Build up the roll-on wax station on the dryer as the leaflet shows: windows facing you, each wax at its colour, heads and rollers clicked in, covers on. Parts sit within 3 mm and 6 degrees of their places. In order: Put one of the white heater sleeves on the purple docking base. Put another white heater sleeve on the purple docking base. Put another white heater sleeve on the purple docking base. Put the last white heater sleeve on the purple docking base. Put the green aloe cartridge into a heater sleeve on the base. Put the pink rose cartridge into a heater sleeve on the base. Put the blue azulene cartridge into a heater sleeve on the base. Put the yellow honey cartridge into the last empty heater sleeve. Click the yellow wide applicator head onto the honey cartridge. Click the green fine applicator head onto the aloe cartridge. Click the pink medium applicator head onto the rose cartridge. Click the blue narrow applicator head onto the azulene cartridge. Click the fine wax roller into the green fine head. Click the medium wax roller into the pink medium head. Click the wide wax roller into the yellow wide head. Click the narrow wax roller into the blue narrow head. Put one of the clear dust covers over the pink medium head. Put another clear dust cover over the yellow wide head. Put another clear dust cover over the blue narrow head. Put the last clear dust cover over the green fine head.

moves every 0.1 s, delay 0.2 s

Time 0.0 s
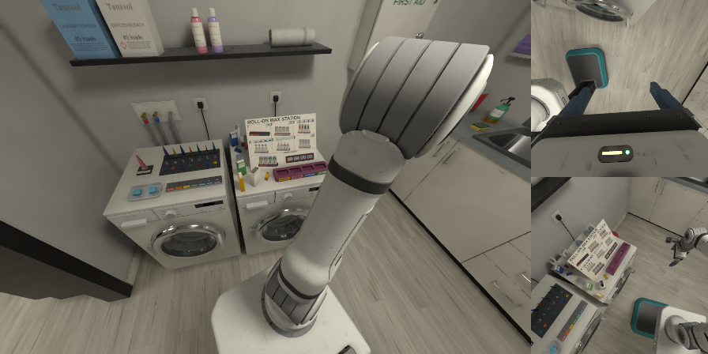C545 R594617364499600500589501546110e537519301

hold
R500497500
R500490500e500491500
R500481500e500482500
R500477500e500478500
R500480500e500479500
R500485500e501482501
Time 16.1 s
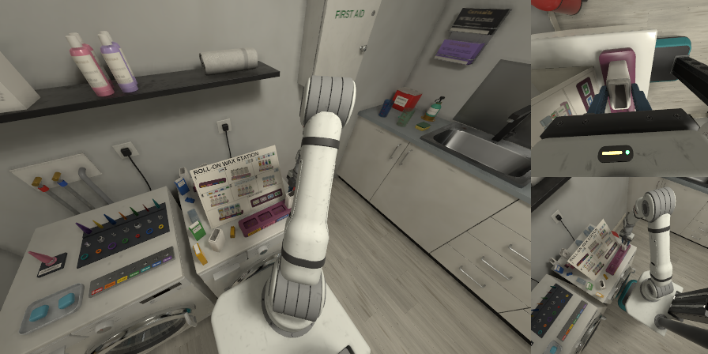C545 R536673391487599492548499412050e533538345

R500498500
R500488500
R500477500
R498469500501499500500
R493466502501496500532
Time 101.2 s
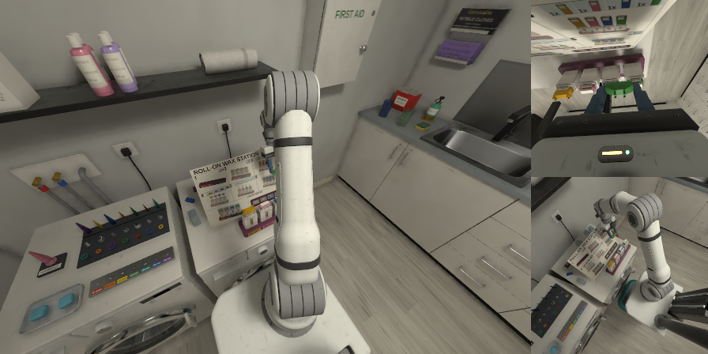C545 R518643403516595472589499546050e515535342

R530521483496499498500
R522515488497499498500
R511507494
R503502498
hold
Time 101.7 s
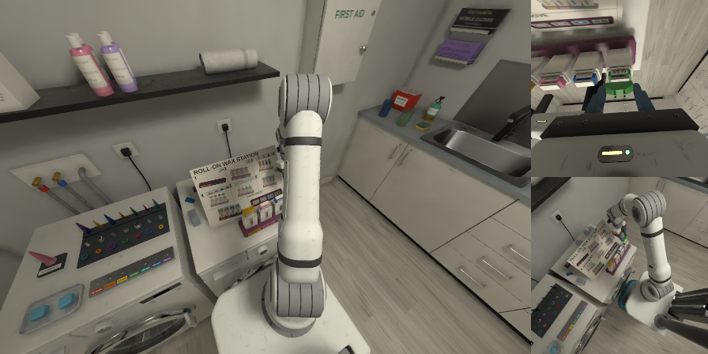C545 R535655393519592466588500548050e522537345

hold
R501503497
R503507494
R502508496
R501507498
R500507500
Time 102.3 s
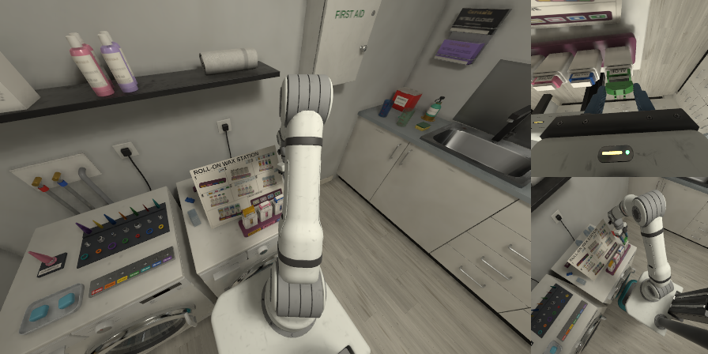C545 R535657392519592466588500548050e522538346

R500508500
R500511500
R500515500
R500514500
R500509500
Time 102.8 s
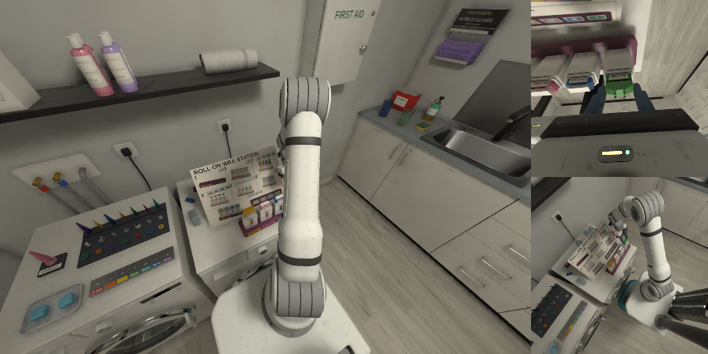C545 R536661392520592466588499548050e523539348

R500503499
R500499499
hold
R500499499
hold
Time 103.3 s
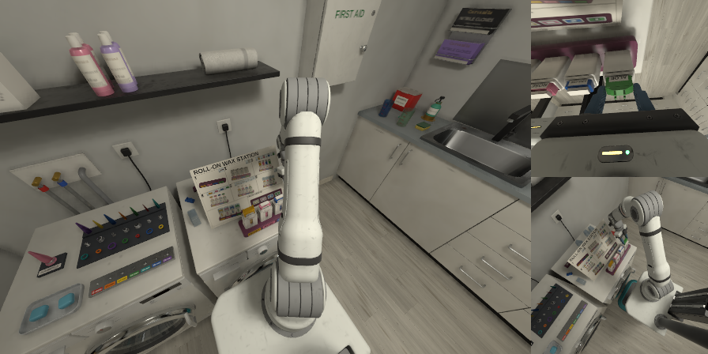C545 R535662392519592466588500548050e523540348

hold
hold
hold
R500499500
R500498499
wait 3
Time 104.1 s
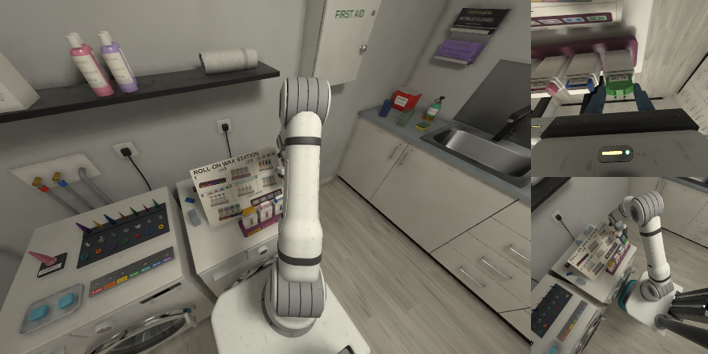C545 R535661391519592466588500548050e523540347

R500500500500499500510
R500500500500499500509
hold
hold
R500498500
R500489500
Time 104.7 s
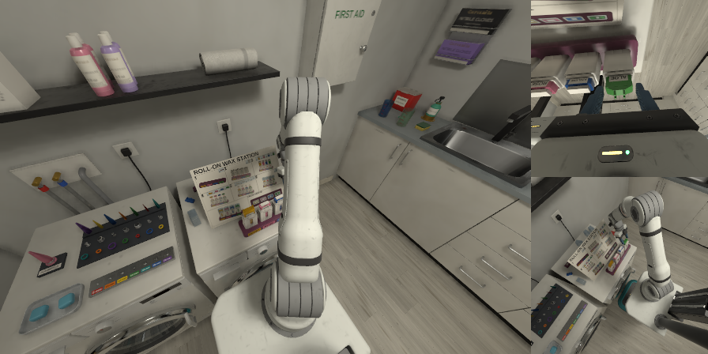C545 R535661391520592466587500549059e522539347

R500479500
R501475503500500501500
R501478508500498502482
R503487521500495505500
R504497533499492508500
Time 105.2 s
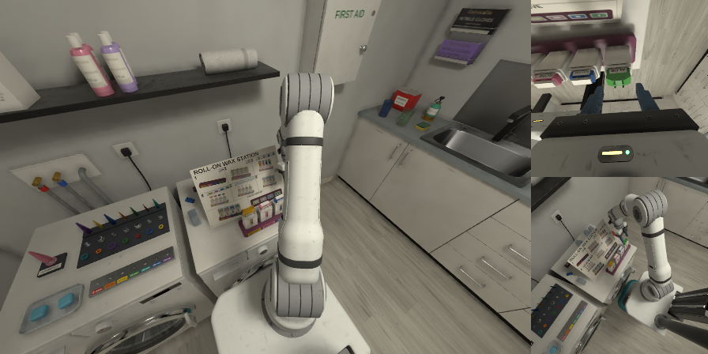C545 R535654392519592466587500549059e523536344

R504507542499490510500
R504514547499489511500
R503518549500488511500
R503521549501487510500
R500522548501487510500
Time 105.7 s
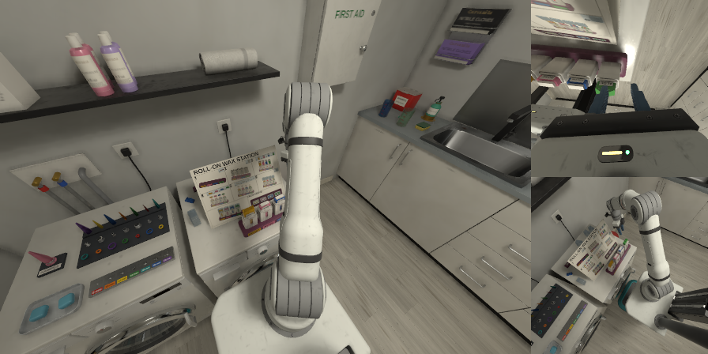C545 R537653410510594467578513562041e526545353

R496523547502487510500
R489524545503487509500
R481524541504487508500
R470524535506487507500
R462523530508487505500
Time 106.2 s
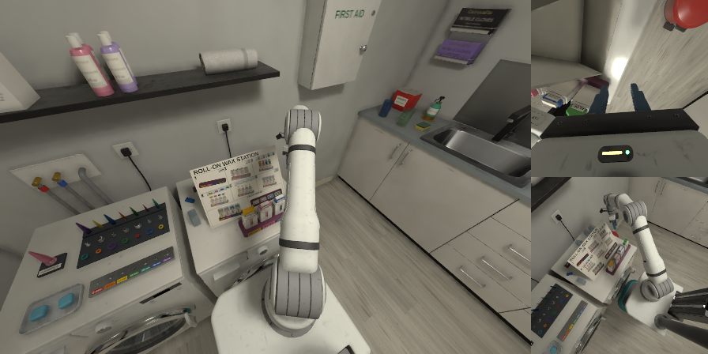C545 R535665436500595470557525578041e528568370

R456520523509487503500
R453519518509487502500
R451517513510487501500
R450516510511488500500
R452514508510489500500
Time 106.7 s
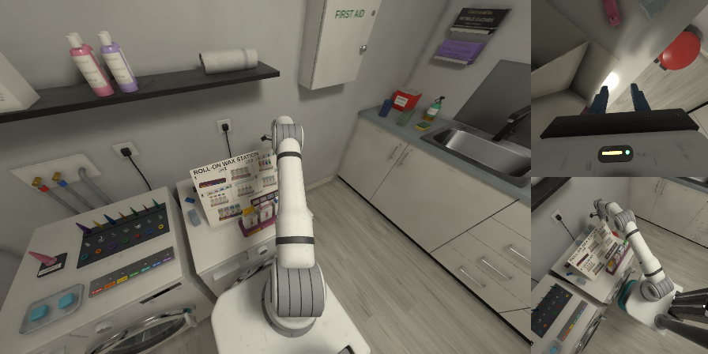C545 R513678452498599483531517593041e516581377

R458514508509490500500
R468513507507493500500
R478508505505495500500
R489503502
R496501501
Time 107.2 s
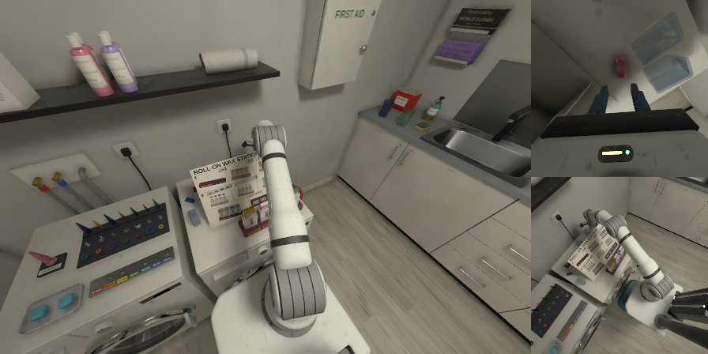C545 R492685455500600498515502599041e506582376

R500500500
hold
R500501500
R498511501
R497521503500499499500
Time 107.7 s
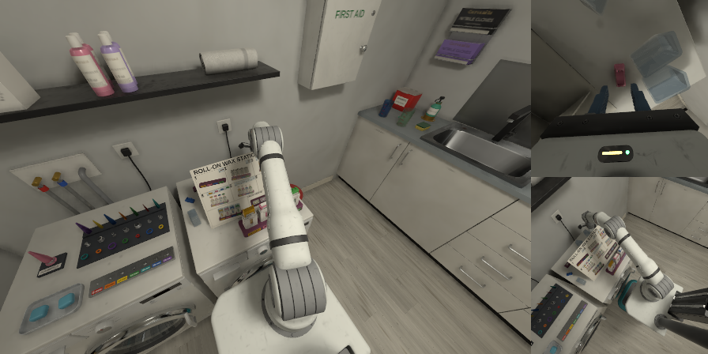C545 R489686456500600500513500599041e504582376

R497526502
R499523501
R500514500
hold
R500500500
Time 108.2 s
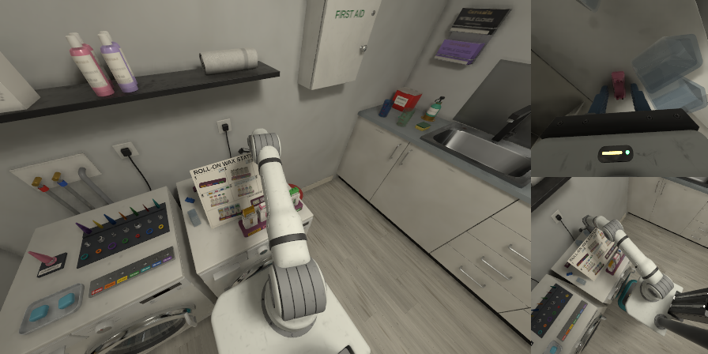C545 R488698457501600500512500599041e503591378

R500500499500500500460
hold
hold
hold
hold
hold
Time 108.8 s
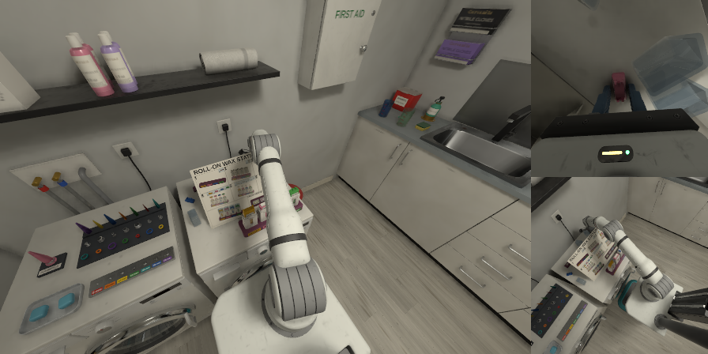C545 R488698457501600500512500599023e503591378

R501498500
R501489500
R500477499
R500465495500498500500
R499457492499496500500
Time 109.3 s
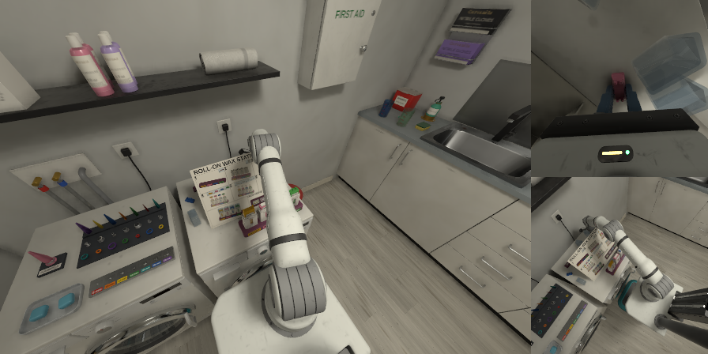C545 R488695457500600500512500599021e503588377

R498451490498494500500
R497448490498493499500
R496447490499493499500
R495447489499493500500
R496446488498492500500
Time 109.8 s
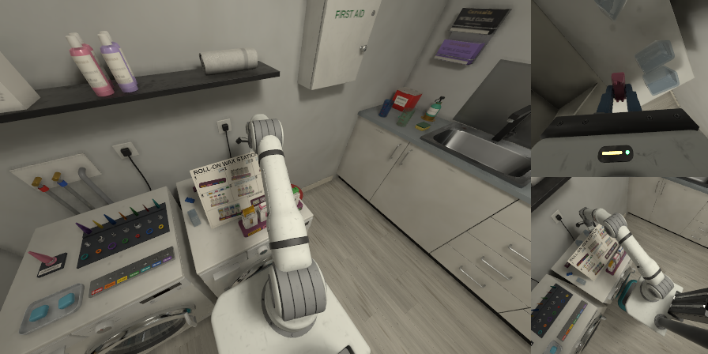C545 R487673453501600499504501600021e503573372

R497447486498492500500
R499449483499493500500
R500450479500493500500
R502453474500492501500
R504459468500491501500
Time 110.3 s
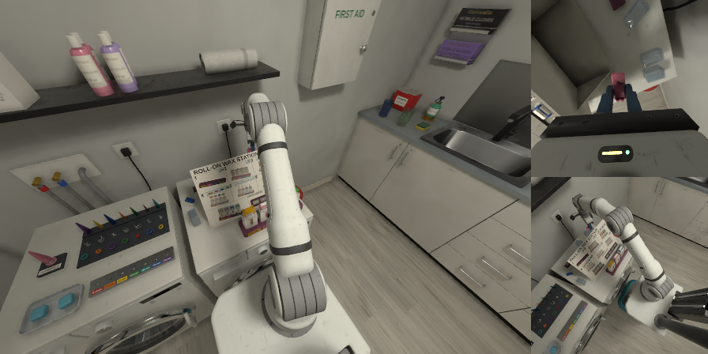C545 R486642445501600497489503599021e504552358

R507471462500492501500
R509483456500492501500
R511497452500492500500
R512509451500493500500
R512518452500493500500
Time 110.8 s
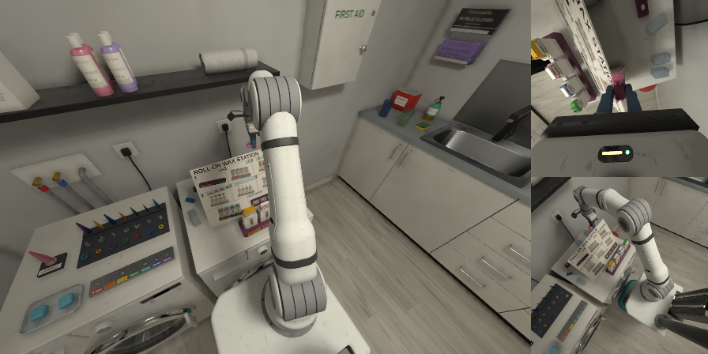C545 R488626428500600499475501597021e508536343

R513523454500494500500
R513527455500494500500
R512529455500494500500
R511529456500495500500
R511529457500495500500
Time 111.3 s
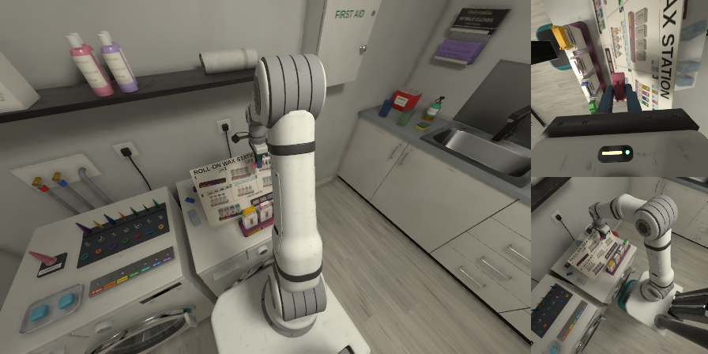C545 R495636402500600500463500593021e512526326

R511529459500494500500
R511528462500495500500
R508522469500496499500
R505515478
R503508489500499500500
